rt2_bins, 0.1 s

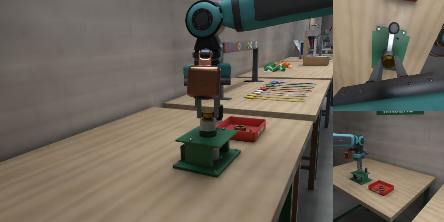R 680 -140 129, 0 0 -100, -100 4 0, 31. Camera 678 568 302, 15 -96 -23, -99 -14 -5

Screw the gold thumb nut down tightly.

0 128 128 128 128 128 89 255
